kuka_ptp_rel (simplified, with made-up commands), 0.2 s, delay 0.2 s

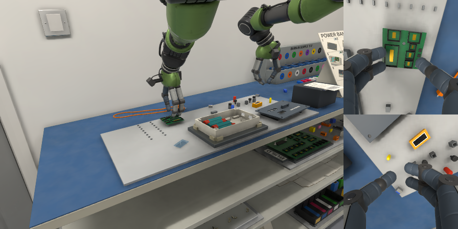R joints 8 8 76 -38 -98 -72, 477 -343 105, 0 0 -100, 44 90 0, 12, tips 0 -15 145, 12 14 146, -12 14 146. L joints -23 7 70 -22 -41 -146, 528 61 55, 0 0 -100, 100 -1 0, 42, tips 0 30 145, 12 -29 147, -12 -29 147. Torso joints 841. Base. Camera -102 370 308, 84 -41 -36, -46 -89 -7

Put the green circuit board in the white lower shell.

R: GRIP(12.0)
L: PTP_REL {A1 -0.01, A2 0.16, A3 -0.48, A4 -0.18, A5 0.30, A6 0.23}
